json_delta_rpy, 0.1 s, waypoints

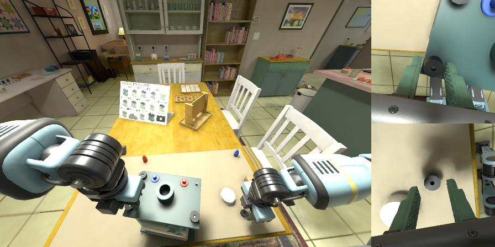R 316 -259 56, 0 0 -100, -100 0 0, 37. L 316 139 226, 0 0 -100, -17 -99 0, 32. Base. Camera 173 -8 617, 78 -7 -62, -9 -100 0

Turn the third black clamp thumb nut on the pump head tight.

{"right": {"position": {"x": 0.3, "y": 0.2, "z": 0.8}, "rotation": {"roll": 0.0, "pitch": -0.1, "yaw": -0.3}}, "left": {"position": {"x": 0.0, "y": 0.1, "z": 0.0}, "rotation": {"roll": 0.0, "pitch": -0.1, "yaw": 21.4}, "grip": 0.24}}
